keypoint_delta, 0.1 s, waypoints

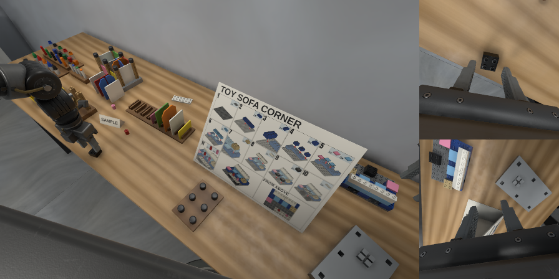R 442 403 189, 0 100 0, -4 0 -100, 42. L -436 596 435, 0 100 0, 95 0 -32, 48. Base. Head 15 52. Camera 645, 0 79 62, 100 0 0

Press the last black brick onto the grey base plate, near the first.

R500500501500501499500500499 L501508500500501500500501500
